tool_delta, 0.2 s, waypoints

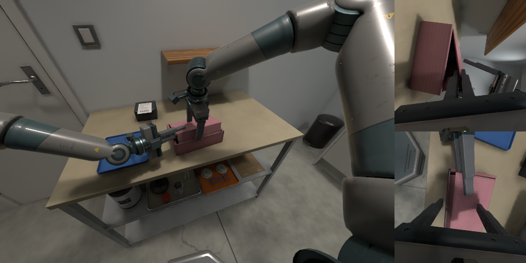R -15 378 466, -8 97 21, -36 -23 90, 100. L -65 378 456, 77 12 63, -9 -95 29, 9. Base. Camera 486, 0 65 76, 100 0 0

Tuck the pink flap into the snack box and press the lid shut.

R499487505500500500500 L499497500501500500491 B500500500
